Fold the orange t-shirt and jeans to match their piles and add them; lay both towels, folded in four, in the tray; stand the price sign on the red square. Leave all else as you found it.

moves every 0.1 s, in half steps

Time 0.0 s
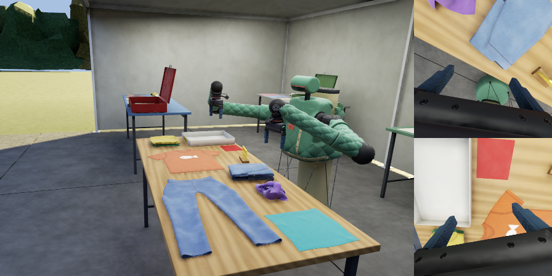C514 R518601792500600500556500417110e524599906 L596613655500600500444500583110e706611625

R503498501 L503498501
R503494501 L503494501
R501486502e498494492 L501486502e489494501
R501476502e498482492 L501476502e490482503
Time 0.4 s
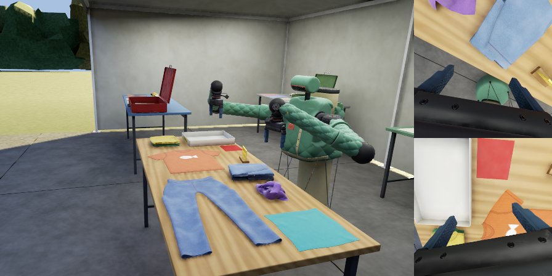C514 R517599792500600500556500417110e524599906 L596611655500600500444500583110e706610625

R503466501e498472492 L503468501e494474501
R503458501e497468490 L503460501e490466503
R503450501e496464489 L503450501e488462502
R503446501e496458489 L501444502e488458502
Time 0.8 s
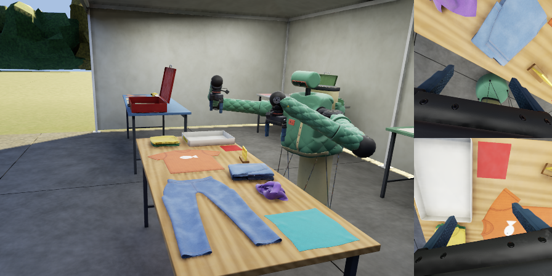C514 R518591792500600500556500417110e524590906 L596603655500600500444500583110e706601625

R501450502e497458490 L501450502e489458501
R501452502e497460490 L503452501e490458503
R503454501e498460492 L503454501e490460503
R503454501e498458492 L503454501e490460503
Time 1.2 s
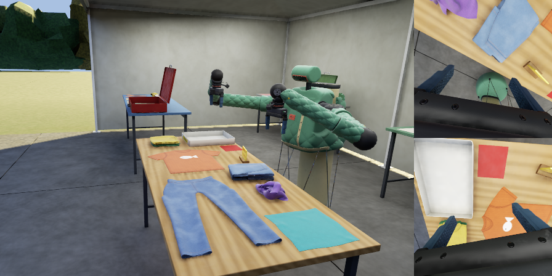C514 R518579792500600500556500417110e524580906 L596592655500600500444500583110e706591625

R503450501e497458490 L503452501e489460501
R503458501e497466490 L503458501e489466501
R503464501e497472490 L501464502e489470501
R501470502e497476490 L501468502e490472503
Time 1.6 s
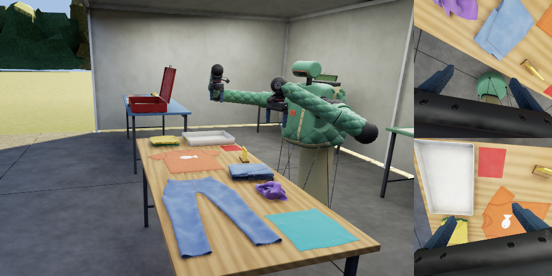C514 R518571792500600500556500417110e524571906 L596583655500600500444500583110e706583625

R501464502e497468490 L501462502e490468503
R503452501e497460490 L503452501e490460503
R504450502e497458490 L504454502e490458503
R503454501e497460490 L504454502e490460503
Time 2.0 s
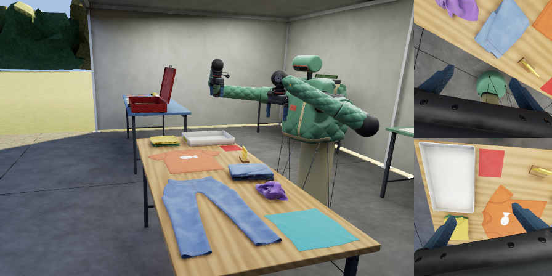C514 R518562792500600500556500417110e524563906 L596574655500600500444500583110e706574625

R503452501e497458490 L503450501e489460501
R503454501e497462490 L500454500e489462501
R501456502e497464490 L501458502e489464501
R501458502e497464490 L503458501e489466501
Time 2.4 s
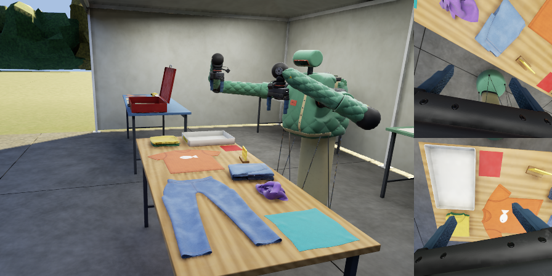C514 R517552792500600500556500417110e524553906 L596565655500600500444500583110e706564625

R503460501e497468490 L503460501e489468501
R503466501e496474489 L503466501e489472501
R503474501e497476490 L503472501e492476502
R503482501e497480495 L501482502e494480501
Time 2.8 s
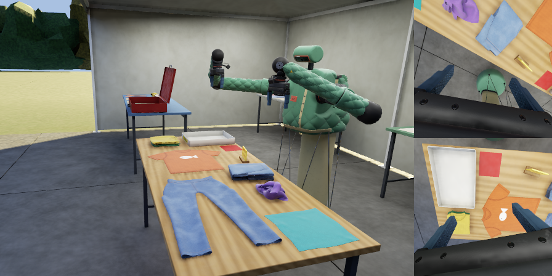C514 R517546792500600500556500417110e524546906 L596558655500600500444500583110e706557625

hold
hold
L503496501
hold
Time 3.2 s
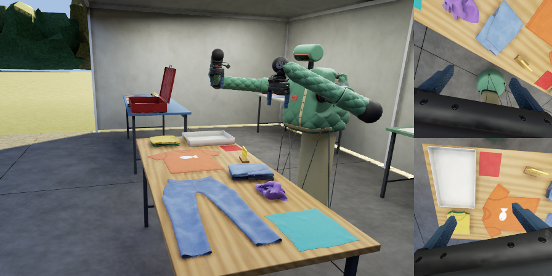C514 R517546792500600500556500417110e525544906 L596558655500600500444500583110e707556625

hold
hold
B504501496
B509502490
B514504485
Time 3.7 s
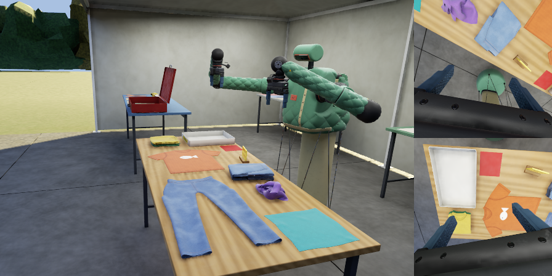C514 R516545794500600500554500416110e525544907 L593558655500600500445500584110e702555624

B518505480
B522506475
B527507471
B529507469
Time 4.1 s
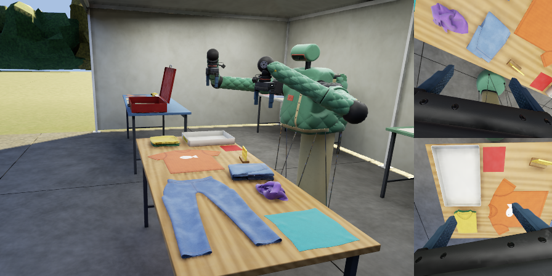C514 R508546800500600500548500412110e525544912 L574558656500600500452500588110e681556617

B530507467
B531508466
B530508467
B530507468
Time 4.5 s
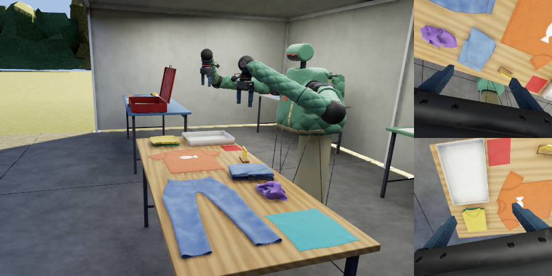C514 R497546809500600500539500408110e526544920 L548558660500600500461500592110e651555610

B527506472
B523506475
B519505479
B514504484
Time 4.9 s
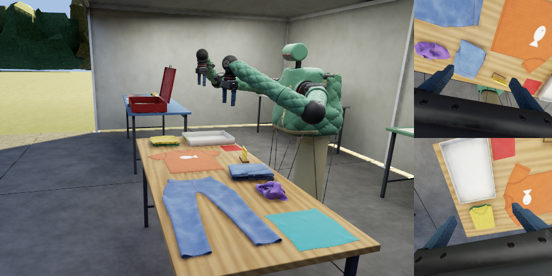C514 R489546818500600500532500405110e527544926 L529558664501600500468500595110e628555606

B508502490
hold
hold
hold
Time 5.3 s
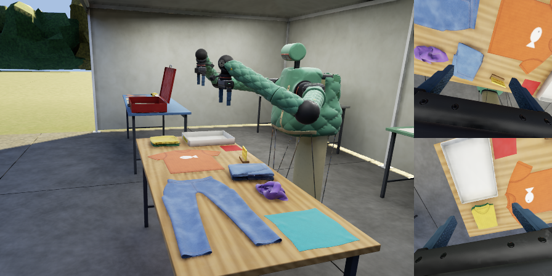C514 R489546820500600500530500405110e527544927 L525558666500600500470500595110e623555606

hold
hold
hold
hold
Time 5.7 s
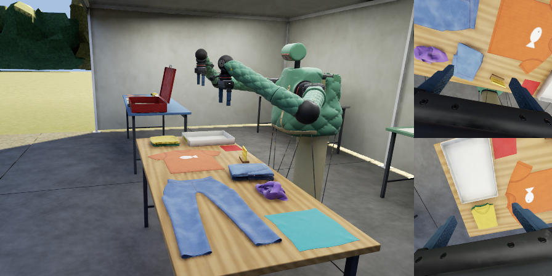C514 R488546820500600500530500405110e527544927 L525558666501600500470500595110e623555606

hold
hold
R493506483500506500500e488494484 L489502501500506500500e487490505
R479516463500514500494e484478475 L476510502500514500494e483474507
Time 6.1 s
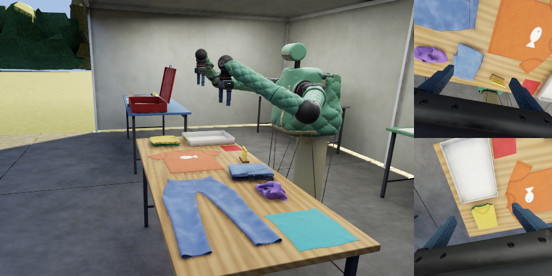C514 R488547818500600500528500404110e527543926 L524558666500600500472500596110e622554606

R467526445500524500500e477458463 L460516502500522500500e477466508
R460536433500530500491e473444453 L451522502500530500491e470464512
R458538430498530501500e473444449 L450526501501532502500e469462511
R459540431499532503496e467470441 L453530502501532502496e470476517
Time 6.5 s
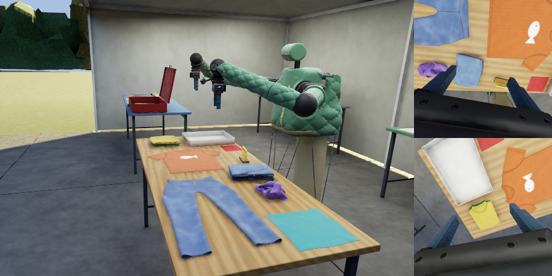C514 R479555804501600500508500400101e523532919 L513564666501600500492500600101e619546607

R463542434499532503500e462502437 L454530503501532502500e461500520
R462546437498530501496e461514430 L455532505499530503496
R460550438498532501500 L455538502498530501500
R464550440498532501496 L456540504500532500496
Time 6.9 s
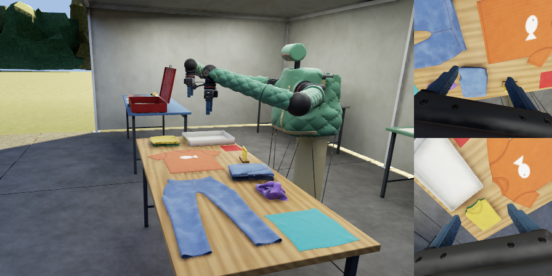C514 R470566790501600500484500401093e516533906 L503573667501600500516500599093e612547611

R467548445499530503500 L458540503501532502500
R470552446501532502496 L461542504499532503496
R470554450500532500500 L464542502498530501500e464516522
R471556452498530501496 L464546502500530500496e463516521
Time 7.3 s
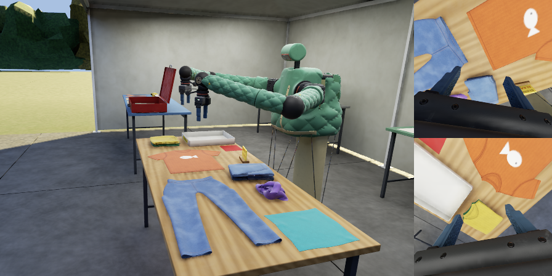C514 R462577778501600501461501408085e510536894 L493582666501600500539500592085e606551614

R470558455499532503500 L465552504501532502500
R472562458498532501496 L466552501499532503496
R470556459498532501500 L466548501498532501500
R474564466501530502496 L470554503500530500496
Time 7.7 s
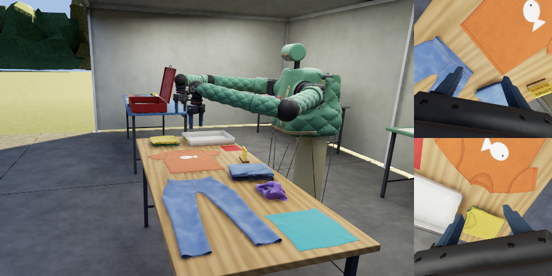C514 R455591768501600500439501420077e506543884 L485594667501600500561500579077e601555617

R477562467499530503500 L473556501500530500500
R479562471498532501496 L475554500499530503496
R479562475498532501500 L476554502499532503500e470526524
R479564480500530500497 L477558499500532500497e468522525
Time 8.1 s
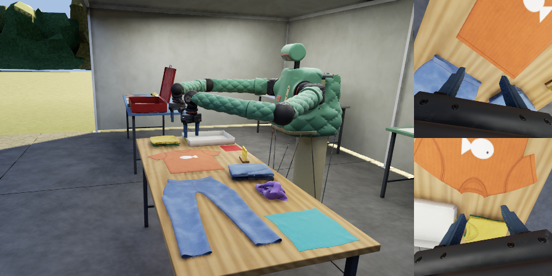C514 R450606761501600500422501437069e504549876 L479608666500600500578500563069e597560620

R479564480500530500500 L478560501500530500500
R481568483499532503496e492538454 L479560500501530502496
R483566487499532503500e494536457 L481560499501532502500
R486564492498530501500e495542459 L485560497498530501500
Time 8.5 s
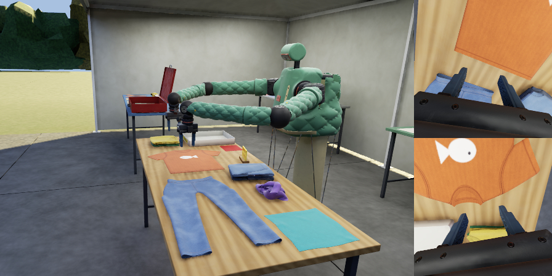C514 R445621757500600500409500458062e503556870 L474622666501600501591499542062e594565623

R487568493498522501500e498544464 L487562498498522501500
R486570496500514500500 L487564498500514500500
R487574498500506500500 L487570498500508500500
R487576498499502503497 L488576500499502503497
